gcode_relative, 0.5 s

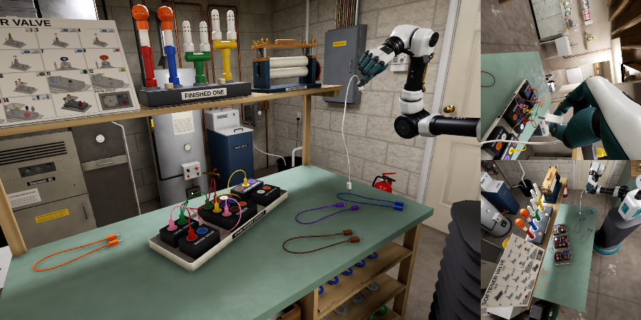R 441 -236 472, 61 13 -78, 6 97 21, 3, tips 16 34 124, 18 57 126, 6 46 62, -10 44 55, -22 42 50. Base. Camera 369 791 547, 45 -83 -32, -89 -46 -6

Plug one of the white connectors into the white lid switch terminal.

G91 G1 X-0.3 Y0.2 Z-0.3 A0.0 B0.0 C0.0 S0.4
